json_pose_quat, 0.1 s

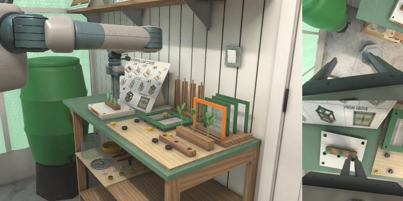R 601 -140 101, 0 0 -100, -43 -90 0, 15. L 397 420 339, 0 0 -100, 0 -100 0, 128. Base. Camera -484 -1012 456, 83 50 -26, 52 -86 0
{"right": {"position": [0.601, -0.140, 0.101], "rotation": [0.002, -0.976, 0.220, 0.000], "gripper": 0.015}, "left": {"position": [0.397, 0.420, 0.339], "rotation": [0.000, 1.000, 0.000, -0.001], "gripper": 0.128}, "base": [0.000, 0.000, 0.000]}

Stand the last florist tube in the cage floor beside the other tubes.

{"right": {"position": [0.600, -0.140, 0.094], "rotation": [0.000, -0.976, 0.220, 0.001], "gripper": 0.000}}
